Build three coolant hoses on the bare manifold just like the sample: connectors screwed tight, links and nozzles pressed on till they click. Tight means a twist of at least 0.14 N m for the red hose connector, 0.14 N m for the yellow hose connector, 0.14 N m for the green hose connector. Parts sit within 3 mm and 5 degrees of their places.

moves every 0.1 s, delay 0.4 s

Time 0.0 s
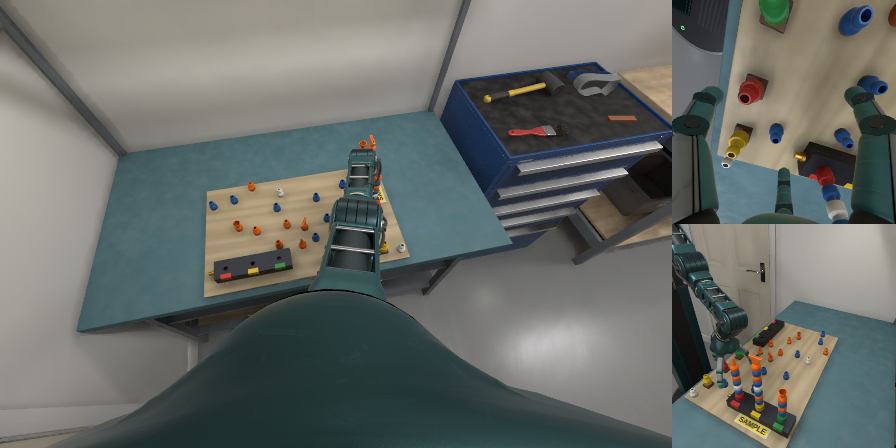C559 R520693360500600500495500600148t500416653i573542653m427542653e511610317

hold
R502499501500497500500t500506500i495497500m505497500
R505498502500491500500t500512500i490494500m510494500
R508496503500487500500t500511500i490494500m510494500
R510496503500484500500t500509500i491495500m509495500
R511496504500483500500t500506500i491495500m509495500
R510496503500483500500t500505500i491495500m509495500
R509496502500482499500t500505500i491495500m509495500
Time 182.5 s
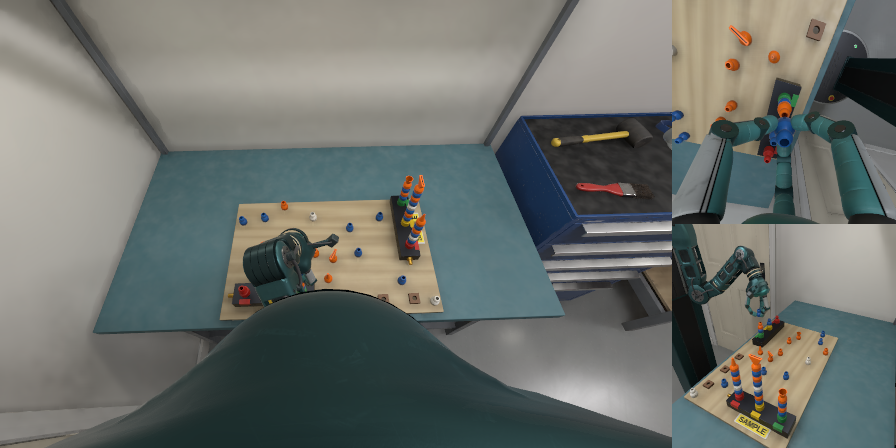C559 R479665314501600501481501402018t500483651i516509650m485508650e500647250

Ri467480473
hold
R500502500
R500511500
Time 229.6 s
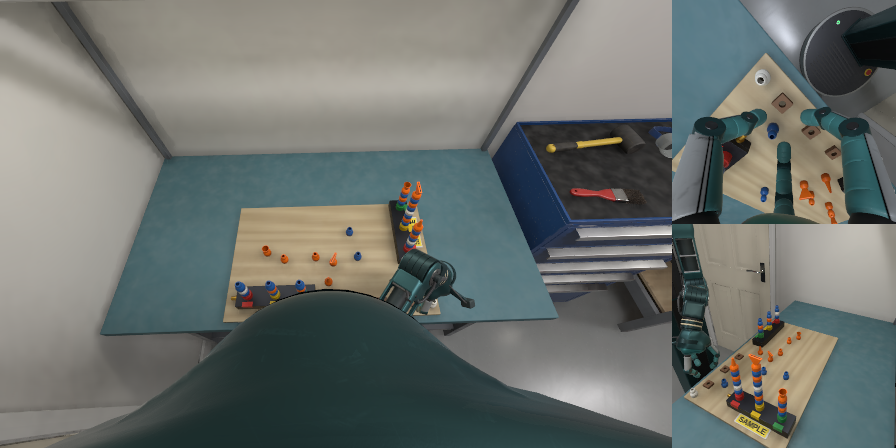C559 R565693310499600500404499473046t500468652i527516652m473515653e508647254

R502508500
R500504500
hold
hold
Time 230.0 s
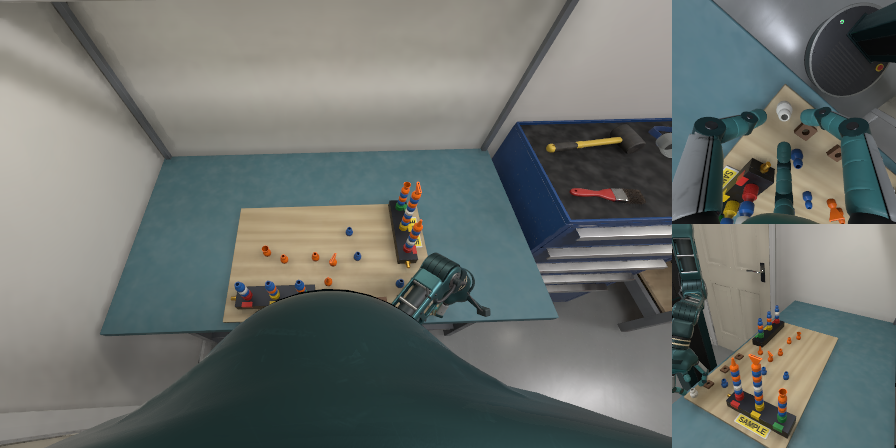C559 R574700309499600500402499481046t500468652i527516652m473515653e512646258

R499516499t500502500i498499500m503499500
R499530498t500508500i494496500m507496500
R498529497t500511500i490494500m511494500
R499516499t500511500i490494500m511494500
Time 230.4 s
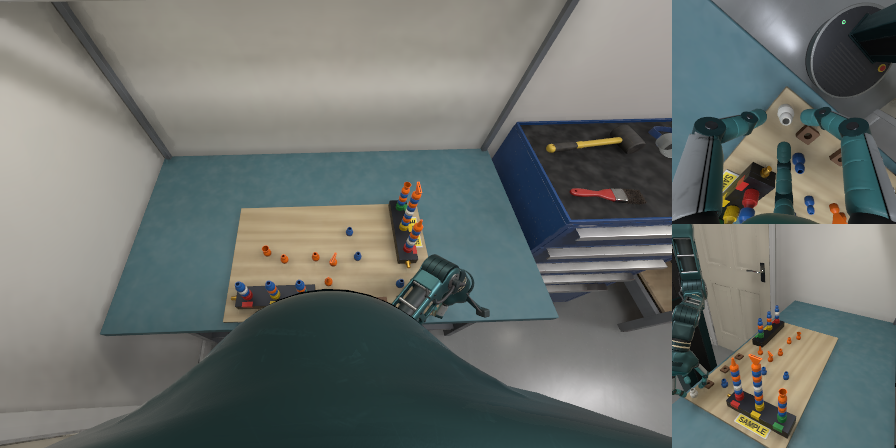C559 R574701309500600500402500481046t500468652i527516652m473515653e512646258

R500508500i492495500m505497500
Rt500504500i496498500m504498500
Rt500505498i493496497m507496497
Rt500516491i480488487m522487486
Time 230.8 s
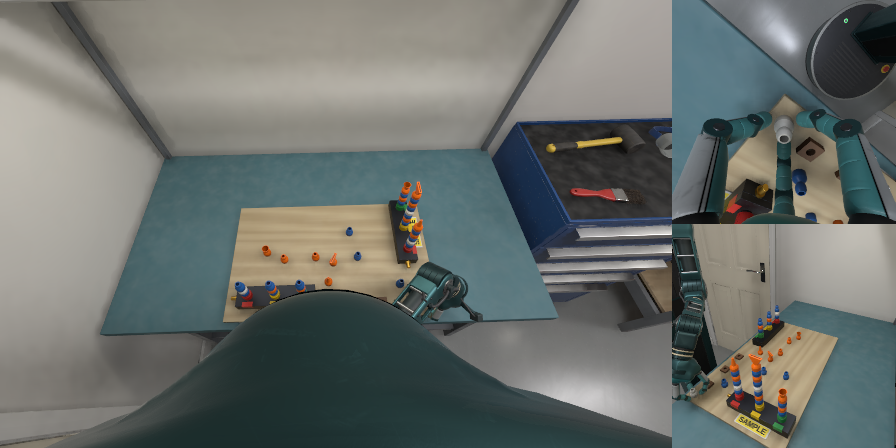C559 R574711309500600500402500481026t500478652i519511652m482510653e512646257

Rt500526484i469482476m532481475
R500502499t500525485
R499494499t500526485i468482476m532481475
R498485499t500527483i466481473m534480472
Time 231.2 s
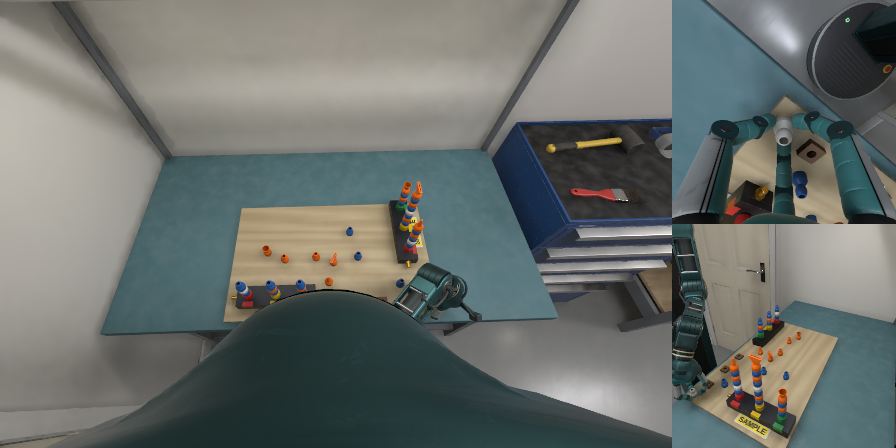C559 R574711309500600500402500481020t500481652i516509652m485509652e512646258

R496479500500499500500
R491479501500498500500
R475476502500494500500
R459471503500489500500
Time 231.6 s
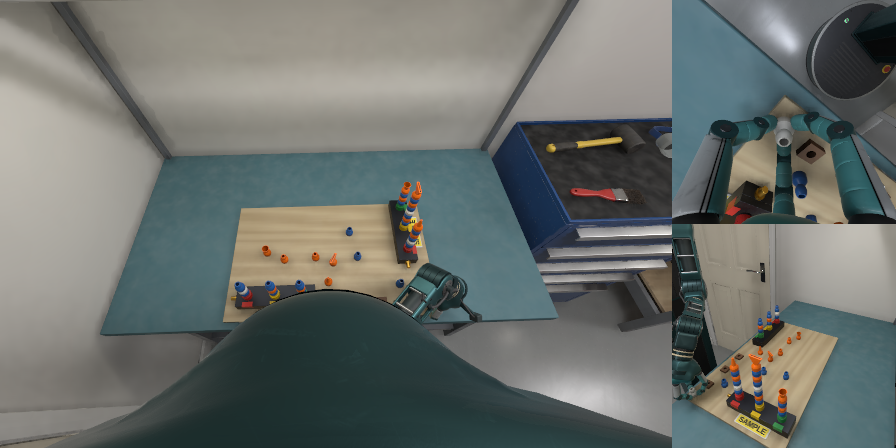C559 R574708309500600500402500481018t500482651i515509651m486508651e512646257

R448470504500485500500
R444472504500484500500t500527483i465480472m535480471
R442474504499482501500
R442476503499481501500
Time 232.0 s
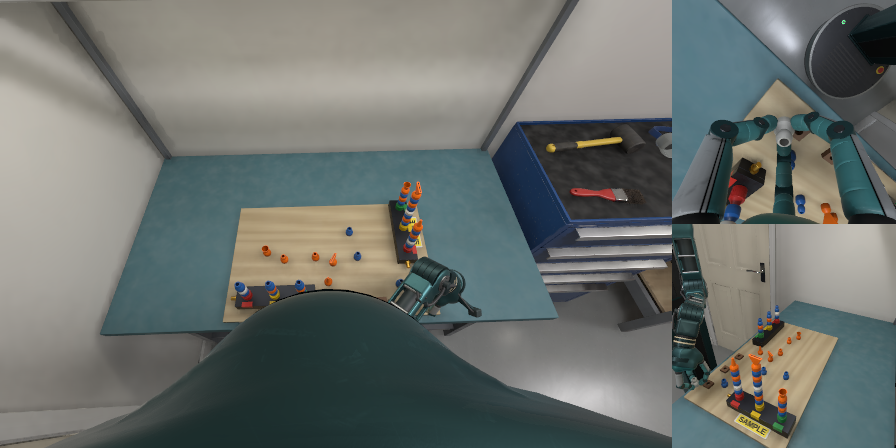C559 R562697309501600501405501470018t500483651i515509651m486508651e506647252

R442478503500479501500
R441480502500477501500
R438481501500475502500
R437482501500474502500
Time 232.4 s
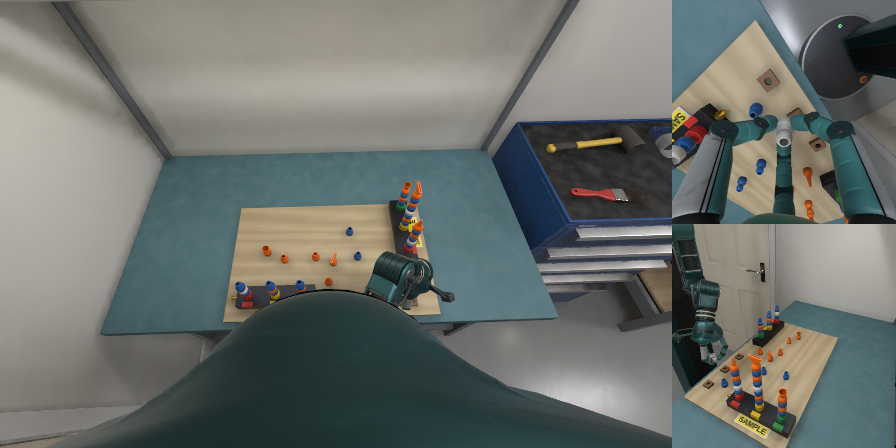C559 R542687311501600500413501450018t500482651i515509651m486508651e501647244

R436483501500473501500
R435484502499472501500
R433485502499471501500
R432486502499472501500
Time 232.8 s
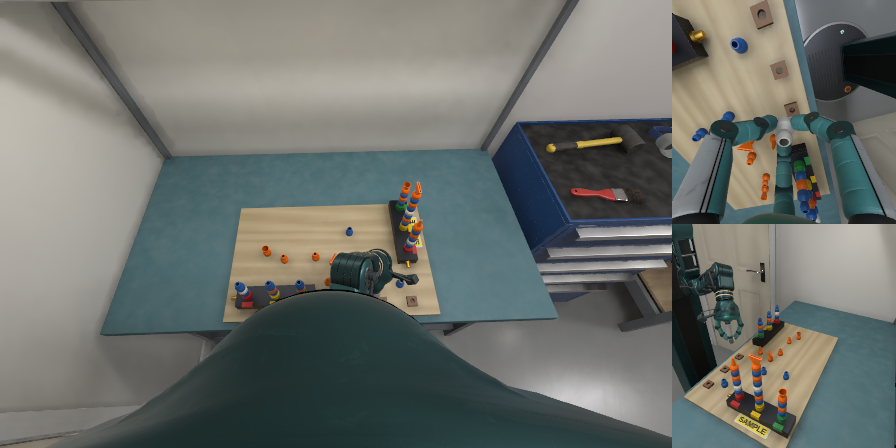C559 R517679311501600501435501424018t500482651i515509651m486508651e501647237

R431487503500473502500
R431487503500475502500
R437489503499479501500
R445491502499483501500
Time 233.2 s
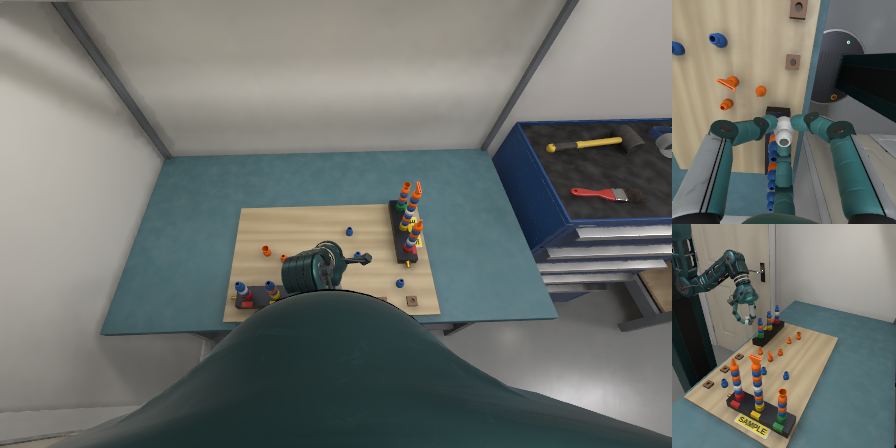C559 R490673312502600500470501405018t500482651i515509651m486508651e504647241

R462495502500489501500
R478499501500494501500
R490503501500497501500
R497505500
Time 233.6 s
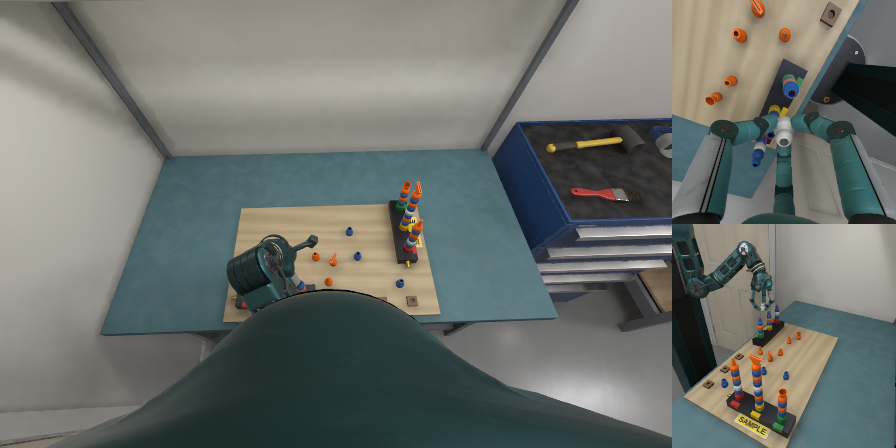C559 R464668313501600500500500400018t500482651i515509651m486508651e498647252

R500504500
hold
hold
R500512500
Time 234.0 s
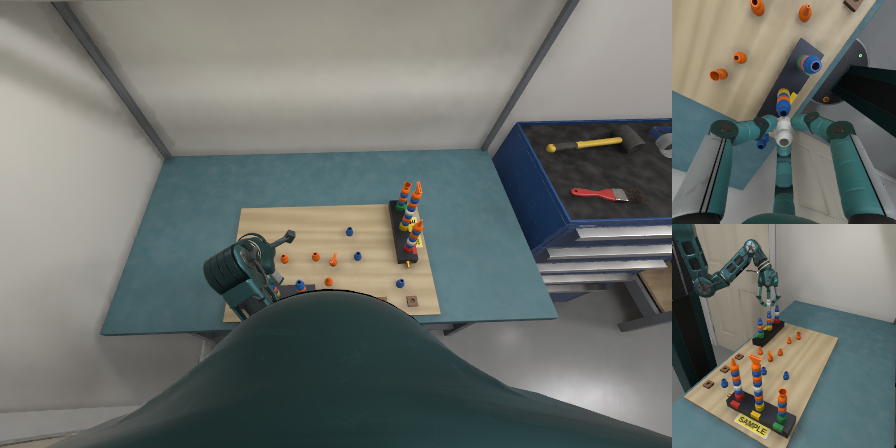C559 R458669313500600500506500400018t500482651i515509651m486508651e496647254

R500522500
R501523499
R501516499
R500512500
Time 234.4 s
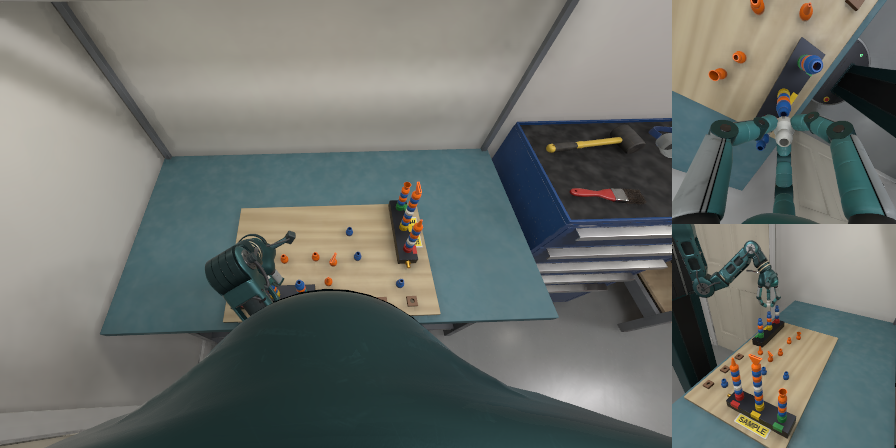C559 R458671313500600500506500400018t500482651i515509651m486508651e497647253

R500511500
R501514499499500500500
R502515499
R502516498
